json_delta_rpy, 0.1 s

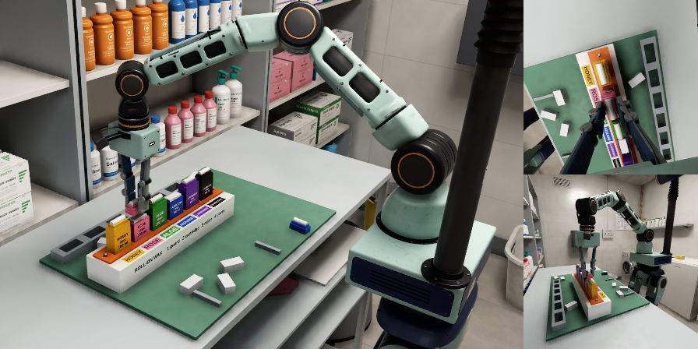R 587 216 168, 1 -1 -100, 100 -1 1, 24. Base. Camera -249 1133 847, 44 -78 -44, -85 -52 6

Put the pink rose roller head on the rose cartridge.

{"arm": {"position": {"x": -0.7, "y": -0.9, "z": -4.1}, "grip": 0.01}}
